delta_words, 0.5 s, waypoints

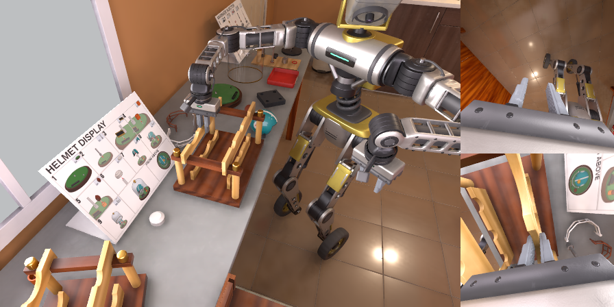R -93 620 816, 0 100 0, -95 0 31, 12. L 384 585 527, 21 97 14, -56 0 83, 38. Base. Camera 785, 0 67 74, 100 0 0

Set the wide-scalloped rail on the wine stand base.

R down 8 tipaway 0 close 12 L right 0 B500500500
